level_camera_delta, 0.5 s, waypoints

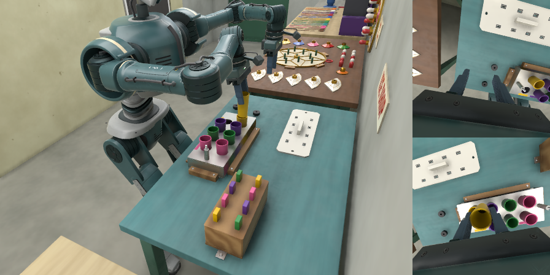R 107 443 880, 19 98 -8, -44 1 -90, 40. L 250 432 1119, 1 100 1, -45 1 -90, 53. Base. Camera 627, -3 57 82, 100 5 0

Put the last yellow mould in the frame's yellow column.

R447538563500500500498 B500500500
